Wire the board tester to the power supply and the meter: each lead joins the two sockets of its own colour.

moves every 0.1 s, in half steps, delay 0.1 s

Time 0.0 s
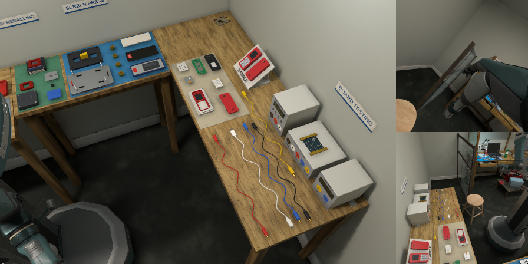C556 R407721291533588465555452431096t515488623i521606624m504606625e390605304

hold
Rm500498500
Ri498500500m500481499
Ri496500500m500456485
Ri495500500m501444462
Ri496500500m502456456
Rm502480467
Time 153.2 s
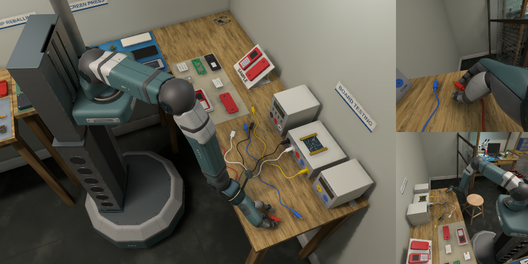C556 R555774350582557511511503401016t515525625i515569626m507544575e479665393

R508502521500496500500
R505502513500498500500i500499500
hold
hold
Ri500499499
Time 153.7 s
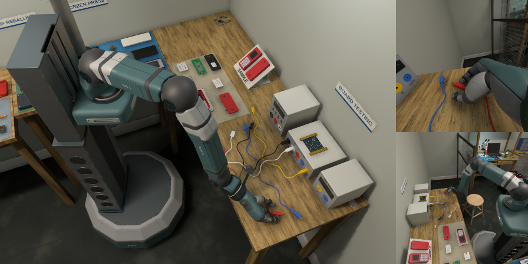C556 R556774353582557512513503401016t515525625i515569626m507544575e480665394

hold
R500506500497500494500
R500508500491500489500t500506500i499496500
R499506501493500490500i500497501
hold
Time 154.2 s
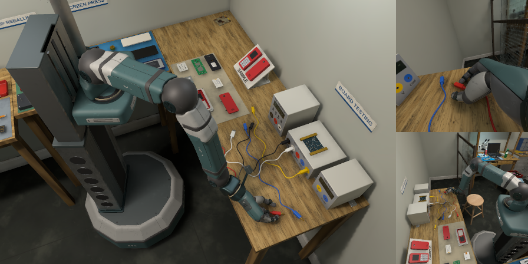C556 R556774353584554511513500401015t517525625i515568625m507544575e480667394

Rt498506499i500495500
Rt498506500i500494500
Ri500493500
Rt498504500i500493500
Rt498506499i500492499
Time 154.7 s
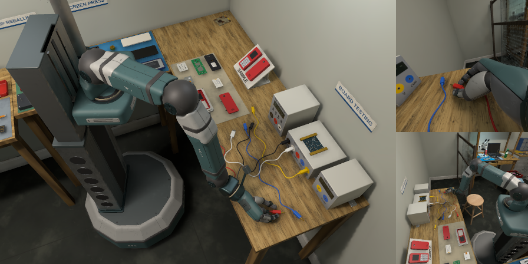C556 R556774353585552510513498401004t517534625i516562626m507544575e480668394

Rt498506499i501492499
Rt499504498i501493498
Rt500512496i503486495m500500497
Rt500519492i503479491
R500502500t501522491i504478490m500500497
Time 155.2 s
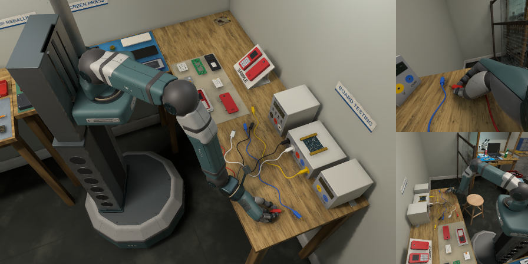C556 R556774353585552510513498401000t517536625i516558626m507544573e480668394

R500494500i504479491m500500497
R500484500t501521492m500500497
R501466499t500517494i503482493m500500497
R501454499t500511497i502488496m500500497
R501458499t500510497i502490497m500500497
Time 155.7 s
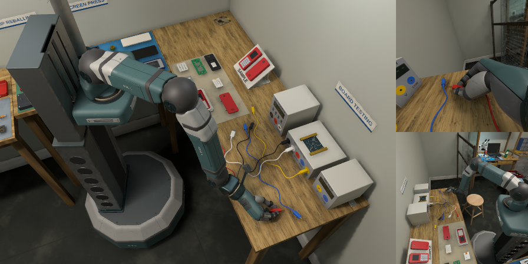C556 R556769353585552510513498401000t516536624i516558626m507544569e479663394

R500470500m500500497
Rm500500497
R500496500m500500497
hold
hold
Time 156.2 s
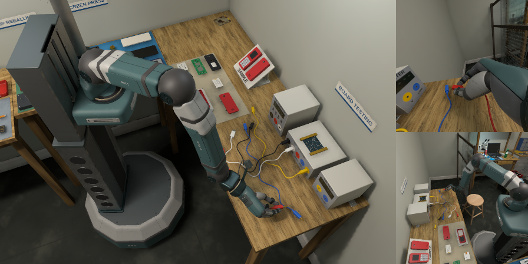C556 R556764353585552510513498401000t516536624i516558626m507544564e478659395

R505494515501498501500t501510497i501489496m500501498
R509486537504496501500
R514474563507492501500
R519468587509488503500
R525470601509486503500
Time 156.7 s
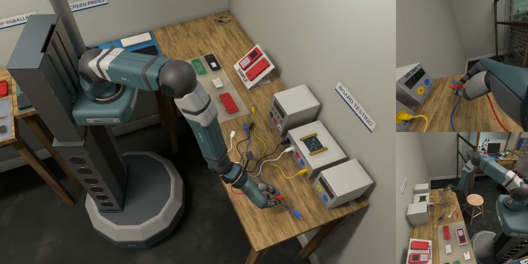C556 R559759366583553518519503402001t516536624i516558626m507545562e479652401

R527480608510484501500t502511496i502488496
R528496612511484503500t502510497i502489497
R528510610510484504500
R528520593509486503500
R529526571507490501500
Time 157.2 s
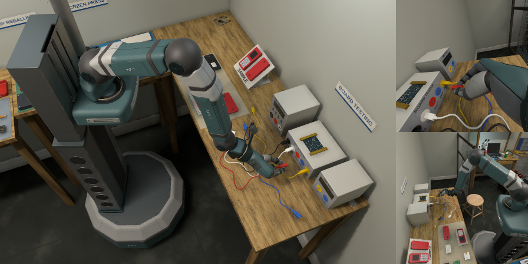C556 R566759393578552533532512406001t516536624i516558626m507545562e484649414

R527528545504492501500
R523526525i501489496
R519520512
R511514505500498500500
R506506503
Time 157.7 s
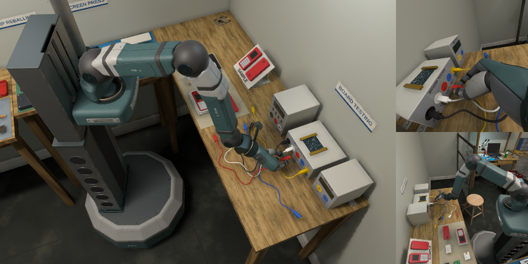C556 R571765400577552537536514408001t516536624i516558626m507545562e487655417

hold
hold
hold
R503498497499500499500
R507498498496498499500
R510498501
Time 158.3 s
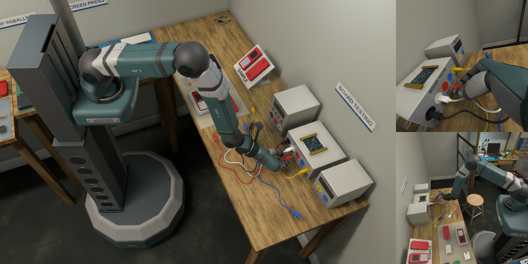C556 R572765400577552537536512408001t516536624i516558626m507545562e488656417

R510498504
R510500504
R509500503500500500500
R507500501
R506500503
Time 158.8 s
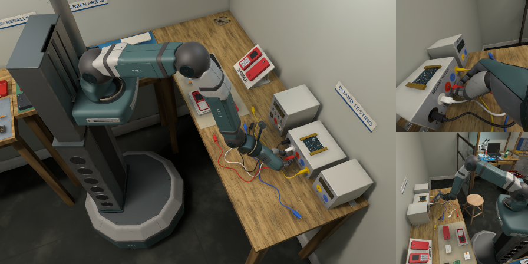C556 R575765401576552538537512408001t516536624i516558626m507545562e488656418

R506500503500500500500
R506498503
R504498501
hold
hold
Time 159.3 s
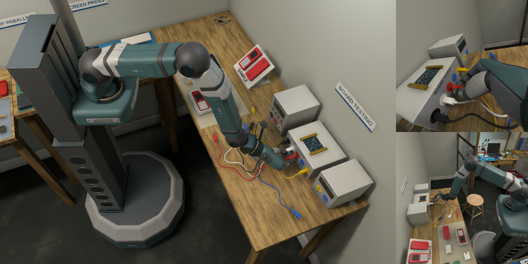C556 R576765401576552538538512408001t516536624i516558626m507545562e488657418

R506502503499500499500
R510502504
R513500504500498500500t503511497i502489496
R513500504t503513496i502487495
R509502505t503516494i503485494
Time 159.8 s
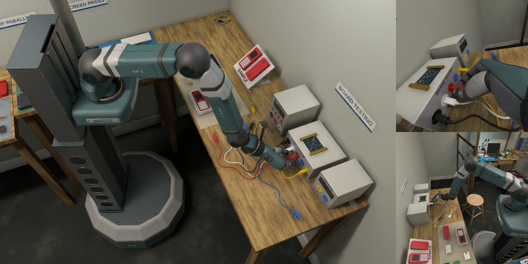C556 R577765402576552538538512408001t517536624i516558626m507545562e489657418

R504500504t502518494i503483494
Rt502520493i503481493
Rt503521492i504479491
Rt503520492i504478491
hold
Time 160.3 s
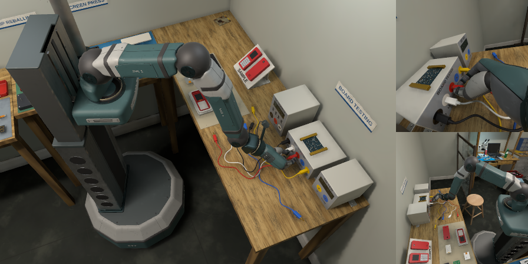C556 R578765402576552539538512408000t517537624i516558626m507545562e489657418

R501500499
R500500497t502515495i502483494
R500500497500500500500t500505498i500494498
Rt500499500i499501500
Rt500497500i500503500
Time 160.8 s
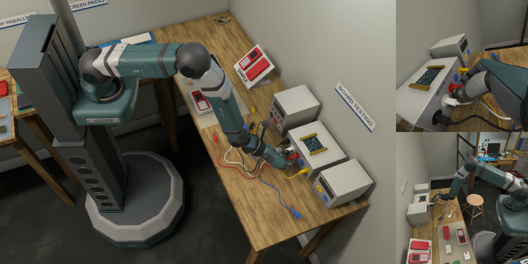C556 R578765402576552538538512408002t517535624i516558626m507545562e489657418

Rt500497500i499504500
hold
hold
Rt499500500m500500502
R499500499t499500500m500499507
R491502497501502501500i500499499m500499505
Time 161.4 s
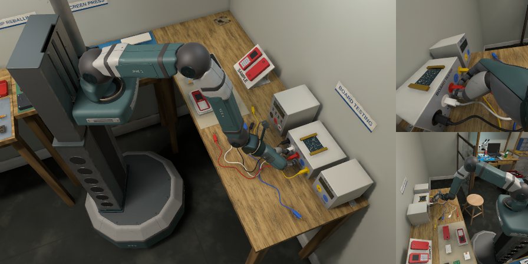C556 R578765402576552538538512408006t517533624i515562626m507545563e489657418

R483502495504504504500t499500500m499499508
R479502493504504504500m499501504
R481502493504504504500m499501504
R490502496m500500502
R496500499m500500502
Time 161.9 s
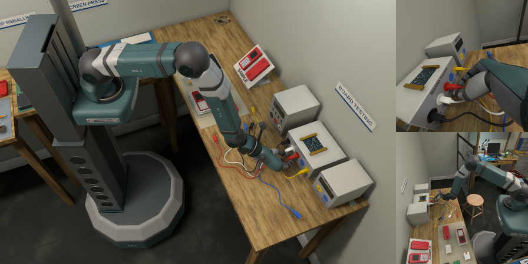C556 R573766400576553538535516408006t516532625i516561625m506544572e488655417

hold
Rm500500502
hold
R500498500
R499494499t499505500i500496500
hold
Rt500505500i501496500
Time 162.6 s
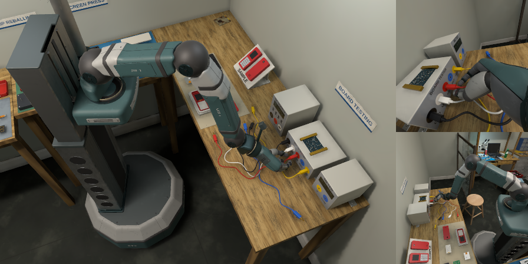C556 R573765400576553538535516408004t515533625i516561625m506544574e487655417

Rt500505500i500495500
Rt500505500i500496500
Rt500505500i500495500
Rt501509497i502491497m500500499
Rt503524490i505476490m500500497
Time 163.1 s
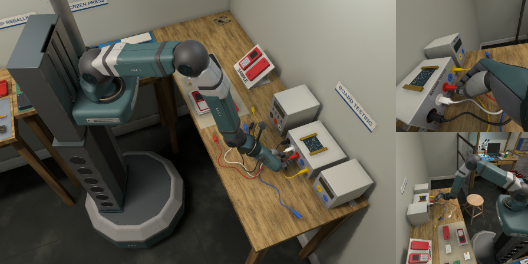C556 R573765400576553538535516408000t515539625i516556626m506544574e487655417

Rt505536481i508465480
Rt505539478i508463477m500500497
Rt505536481i507467480m500500497
Rt506532482m500500497
Rt507528486i505474485m500500497
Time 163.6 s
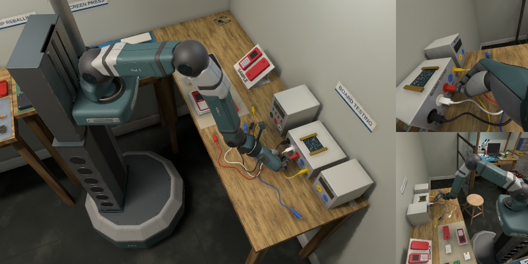C556 R573764400576553538535516408000t511545623i517549624m506544570e487654417

Rt508529485i505473484m500500497
Rt509529484m500500497
R500500500500500500500t509530483i506471482m500500497
Rt509531483m500500497
Rt510531482i506470481
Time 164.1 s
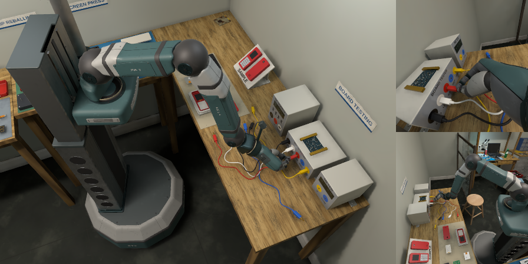C556 R573764400576553538535516408000t509550621i519539620m506544565e487654417

Rt511527484i505481486m500501498
Ri503485490
Ri503486490
R501504496t509521488i502490493m500499500
Rt507505498i499504501m500498503
R500506494t506486504i497520507m500498508
Rt506481504i496524507m500499506
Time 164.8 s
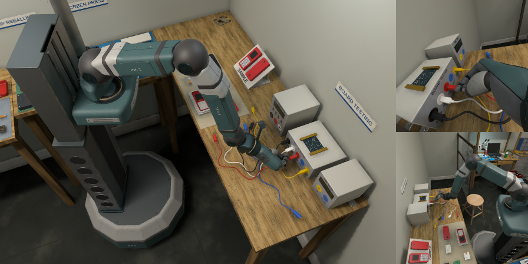C556 R573764400576553538535516408000t509550620i519538618m506543566e487654417

Rt507479504
R500504497501500501500t509476506m500500505
Rt511473506m500500504
Rt512472507i496521508
R499500499500500500500t508487503i498512504
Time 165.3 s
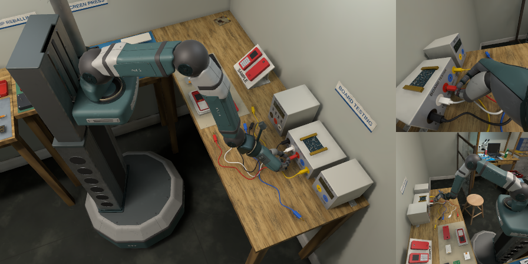C556 R573765400576553538535517408005t516529624i516555624m506543574e487654417

Rt498504500
R500504500t496510499i500501500
R500508500t496509499
R500508500t498505499
hold
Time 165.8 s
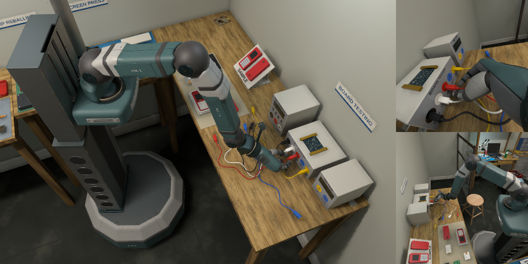C556 R573766400576553538535517408006t516531625i516561625m506543574e488655417

hold
R500500500t500501500i500499500
Rt500505500i501495500
R501500501
Rt499505500i500495500
Rt499505500i500495500
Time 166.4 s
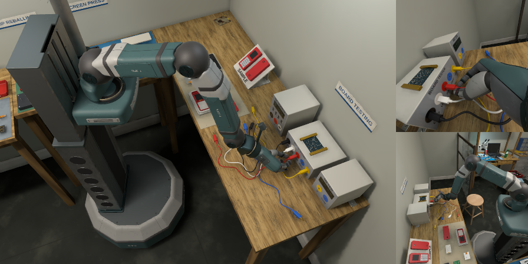C556 R573766400576553538535517408000t516536625i516557626m506543574e488656417

Rt500505500i500495500
Rt501503499i501497499
Rt501514495i502486495m500500498
R504500501t503526489i505474488m500500497
R506500503t505538481i508463479m500500497
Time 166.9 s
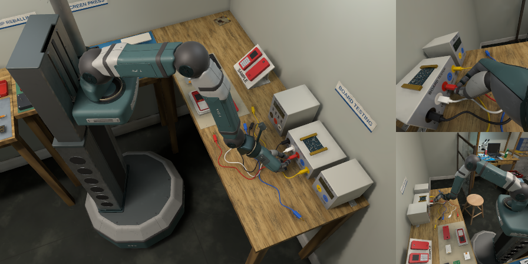C556 R573766400576553538535517408000t515539624i516554626m506543573e488656417

R507498504t505539479i508462477m500500497
R510498504500498500500t506538479m500500497
R510502507t507535481i507467480m500500497
R513502510t507536480i507467479m500500497
R516504512t507534481i507468480m500500497
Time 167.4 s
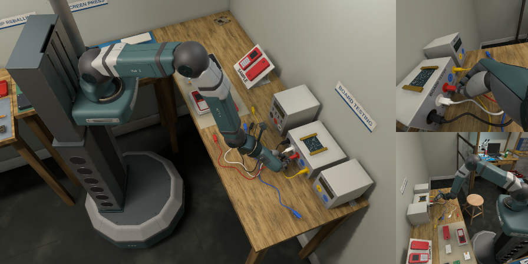C556 R574765400576553538535517408000t513541624i517550625m506544568e488655417

R519504512t506530485i506472484m500500497
R520504514t505525489i505476488
R523506514499496499500t503518493i504481491m500501499
R523506514t503513496i503485494m500501500
Rt502507497i502490496m500500502
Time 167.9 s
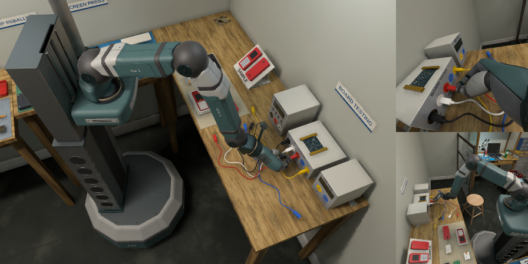C556 R574765400575553538535516408000t514543624i517551625m506544565e488655417

Rt502504499i501493498m500500503
Rt502505499m500499504
R514512508t504505499i500492497
R506510503501500501500t505505499i501490497
R499508499t506507498i502489496
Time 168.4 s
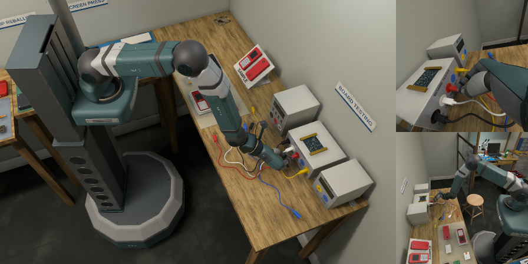C556 R575764401576553539536516408000t510545623i517552626m506543569e488655418

R494508497501502501500t506508498i502487496m500500499
R490508496
R491506497t505504499i501493497m500500501
Rt504496500i499504500m500500504
R499504499t504491501i497514502m500500505
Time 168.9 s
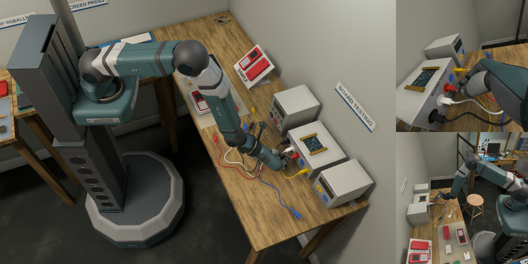C556 R573765400576553538535517408000t511541624i518549625m506543570e487654417

Rt504491501i498516502m500500504
Rt503493500i498514501
R501500501i499507499
Ri500501498
hold
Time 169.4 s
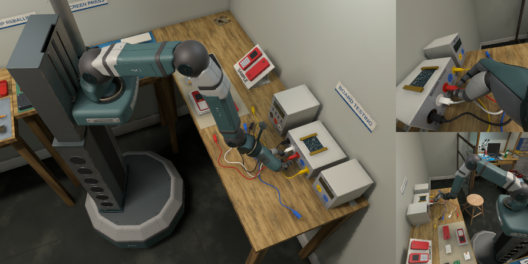C556 R573765400576553538535517408005t515532624i515562626m506543574e487655417

hold
hold
R500506500
R500512500
R500510500
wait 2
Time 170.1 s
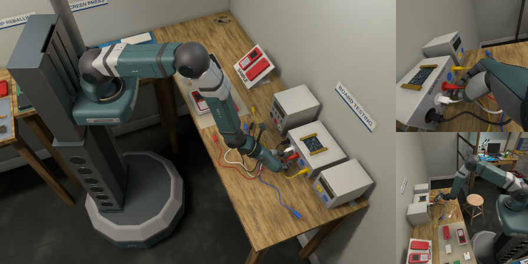C556 R573767400576553538535517408005t515532624i516561626m506543574e488656417

Rt500504501i500494500
R500498500
Rt500504500i501494500
Rt500506500i501493500
Rt500506500
Rt500502500i500498500
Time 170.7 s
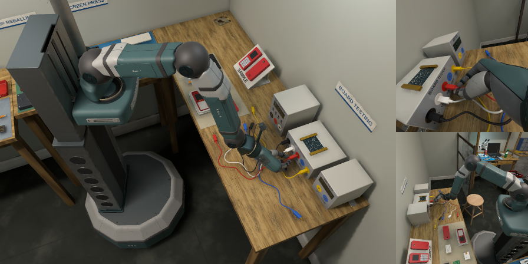C556 R573766400576553538535517408000t515536625i516555626m506543574e488656417

R501500501t501510497i502489497m500500499
R503500503t502520492i504478491m500500497
R506500503t503529487i506469485
R510500504t503530486i506468484m500500497
R511500505500498500500m500500497
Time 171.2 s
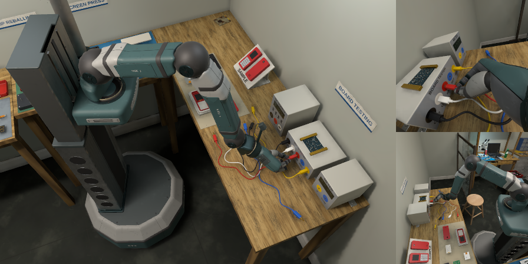C556 R573766400576553538535517408000t515539625i516553626m506543572e488656417

R511502505m500500497
R514502505m500500497
R514502508m500500497
R514502508499498499500
Rm500500497
